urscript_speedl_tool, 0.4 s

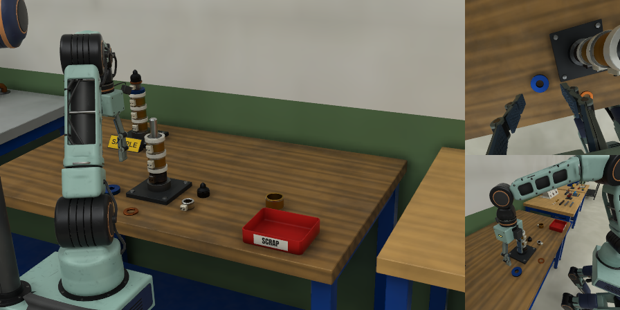R -379 691 1746, 0 100 1, 89 0 -46, 75. Base. Camera 818, -2 38 93, 100 4 0

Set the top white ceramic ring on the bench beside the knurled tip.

speedl(in_tool([0.026, 0.061, -0.218, 0.00, -0.01, 0.00]), a=5)
rq_move(116)
set_base([0.000, 0.000, 0.000])
